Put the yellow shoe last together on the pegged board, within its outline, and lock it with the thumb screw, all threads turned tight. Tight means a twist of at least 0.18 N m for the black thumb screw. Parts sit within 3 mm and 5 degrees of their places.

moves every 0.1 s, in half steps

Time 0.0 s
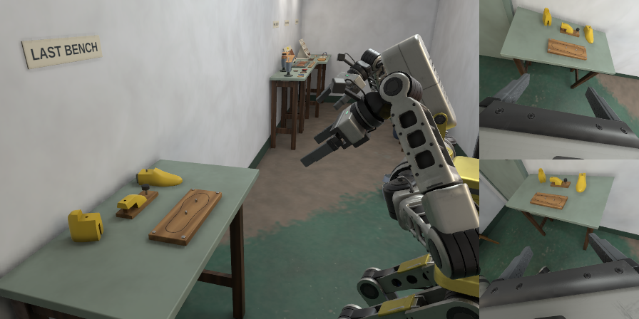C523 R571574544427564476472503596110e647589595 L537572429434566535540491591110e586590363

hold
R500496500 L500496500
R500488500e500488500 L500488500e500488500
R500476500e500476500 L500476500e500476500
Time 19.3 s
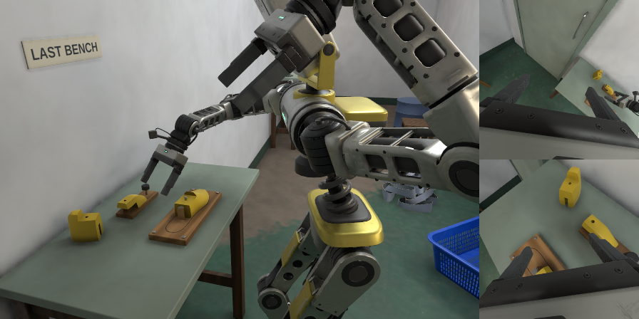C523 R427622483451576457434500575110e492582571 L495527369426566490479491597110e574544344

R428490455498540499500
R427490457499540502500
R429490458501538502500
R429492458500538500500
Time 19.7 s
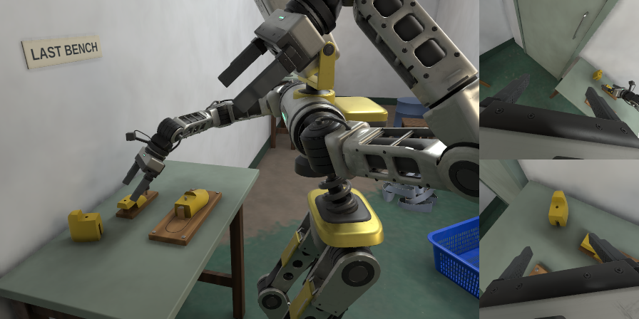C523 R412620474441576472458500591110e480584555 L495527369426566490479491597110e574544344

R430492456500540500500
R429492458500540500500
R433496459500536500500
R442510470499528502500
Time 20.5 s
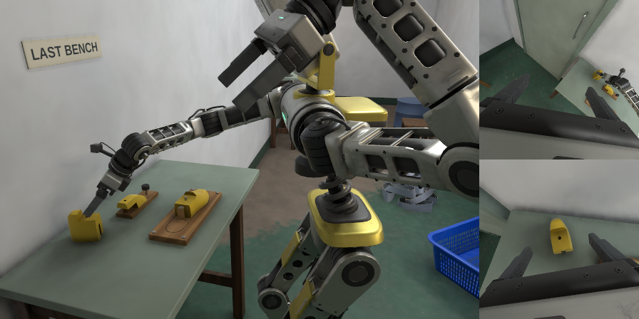C523 R391624463435576493490500599110e471584525 L495527369426566490479491597110e574544344

R498506499
hold
hold
hold
R496510499
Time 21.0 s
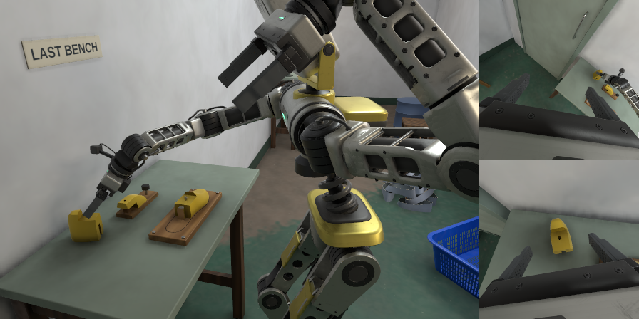C523 R391624463435576493489500599110e471584524 L495527369426566490479491597110e574544344

R490522499
R480540496
R474554496
R473558494
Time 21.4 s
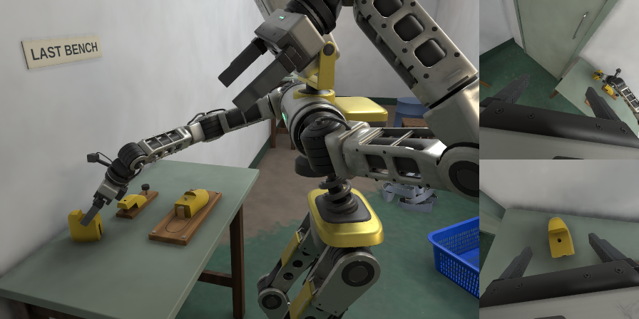C523 R387632463435576493489500599110e472586520 L495527369426566490479491597110e574544344

R472554496
R478544498
R484534497
R488524498
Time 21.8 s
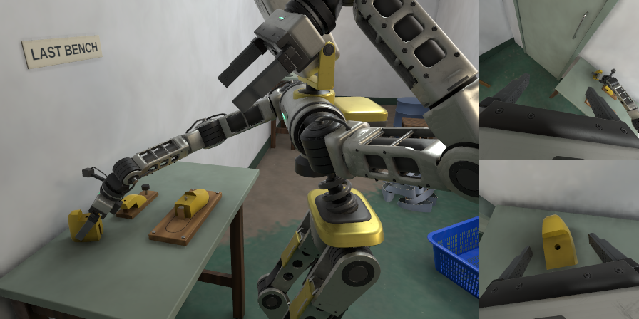C523 R383641462435576493489500599110e473588511 L495527369426566490479491597110e574544344

R492516500
R496508499
hold
hold
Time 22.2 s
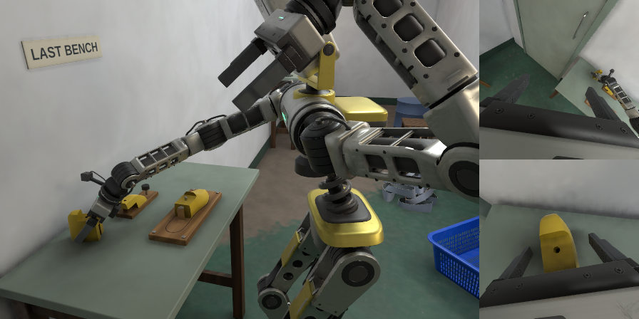C523 R381644462435576493489500599110e473589509 L495527369426566490479491597110e574544344

R500500500500500500460
R500500500500500500460
R500500500500500500460
R500500500500500500460
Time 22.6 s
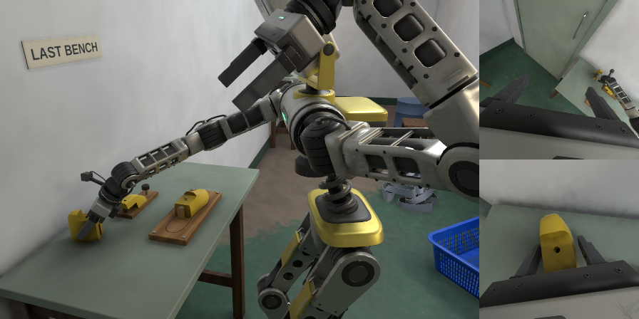C523 R381644462435576493489500599070e473589509 L495527369426566490479491597110e574544344

R500500500500500500460
R500500500500500500490
R500500500500500500490
R500500500500500500490
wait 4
R500488500
R500472500
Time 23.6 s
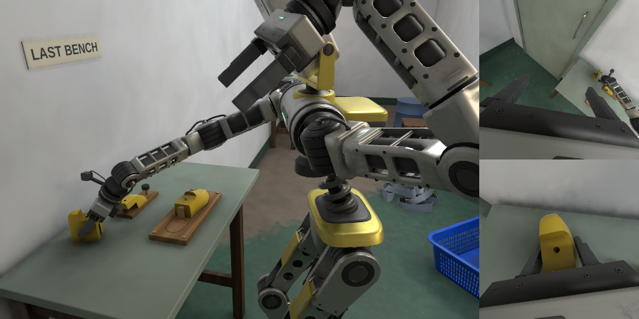C523 R381643462435576493489500599058e473588509 L495527369426566490479491597110e574544344

R502442499499498502500
R510422501500494500500
R529412502500486500500
R547420504500476500500
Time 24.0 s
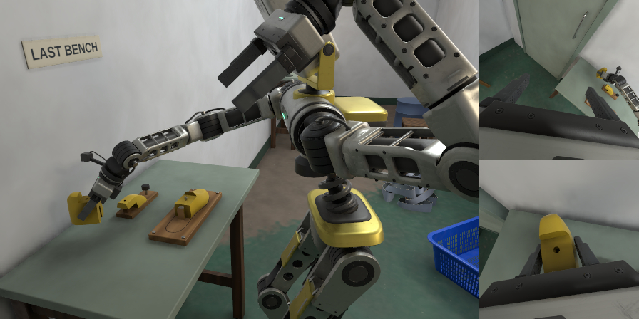C523 R386627462436576488482500598058e471584518 L495527369426566490479491597110e574544344

R562446508500468500500
R570472509500462500500
R573492507500462500500
R574496505500462500500
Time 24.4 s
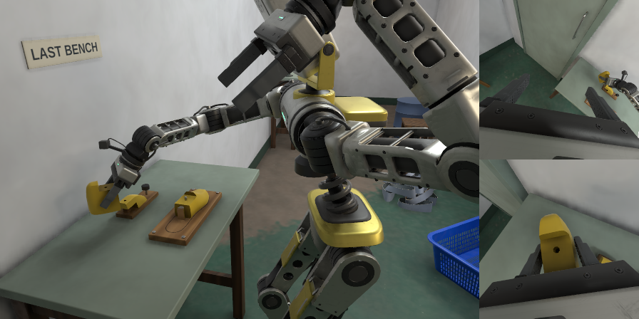C523 R400622464441575472457500590058e473584537 L495527369426566490479491597110e574544344

R575498506500462500500
R575500508500460500500e522500565
R575500508501460498500e522496559
R575498508499462498500e523494555
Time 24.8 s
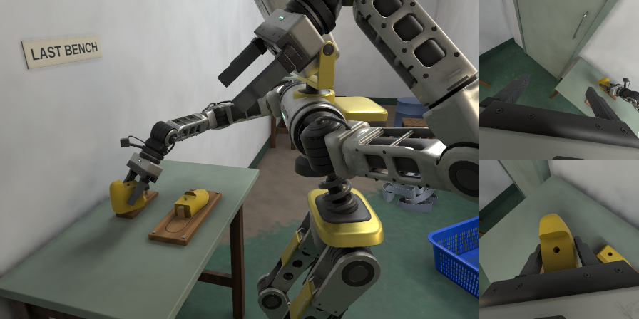C523 R414621465449576459436499577058e478585550 L495527369426566490479491597110e574544344

R577498508498462499500
R577500508500462500500
R575500508500462500500
R575498508500462500500
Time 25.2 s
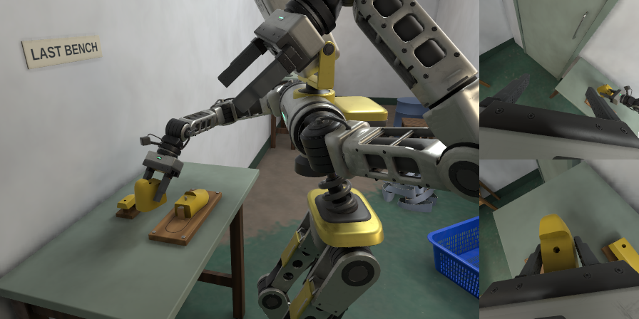C523 R432621467465576445416500554058e483584560 L495527369426566490479491597110e574544344

R574498510500462500500
R570498509498464499500
R558506507498470499500
R544512507500478500500
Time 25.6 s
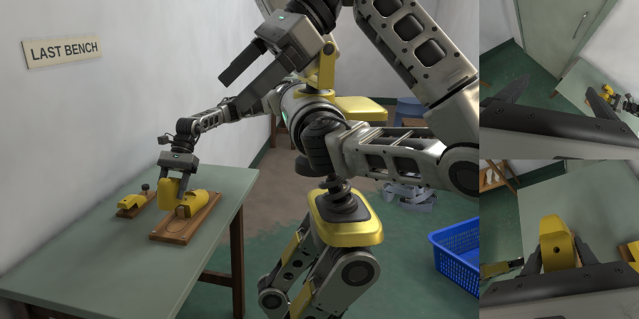C523 R446622468479575438405500532058e488584567 L495527369426566490479491597110e574544344

R526516504500488500500
R510516501
R502510501
R499504502501500498500
